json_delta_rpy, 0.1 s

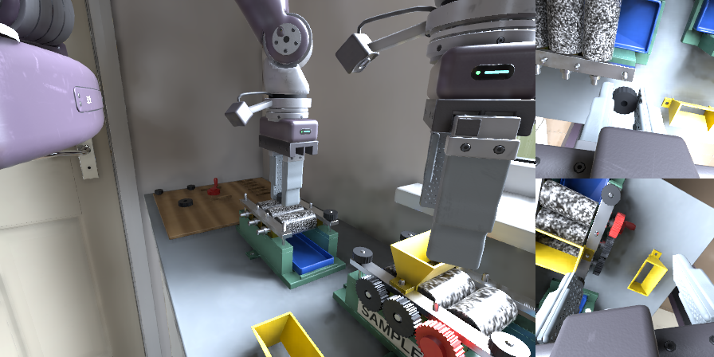R 401 -303 211, 0 0 -100, -81 -58 0, 94. L 394 -63 155, 0 1 -100, 1 -100 -1, 24. Base. Camera 177 -414 304, 45 85 -28, 88 -47 0

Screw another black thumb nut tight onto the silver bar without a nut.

{"left": {"position": {"x": -0.2, "y": -0.3, "z": -2.9}, "grip": 0.15}}
